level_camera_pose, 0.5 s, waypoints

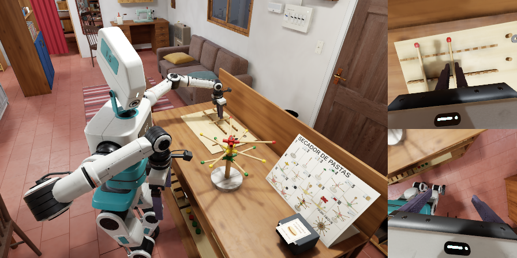R -98 659 540, 0 100 0, -11 0 -99, 128. L 202 890 1485, 16 98 8, 43 0 -90, 17. Base. Camera 949, 0 56 83, 100 -1 0
R475665385500600500489500401128 L551722621516598508543500410017 B500500500

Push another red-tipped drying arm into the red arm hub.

L551731621516598508543500409017
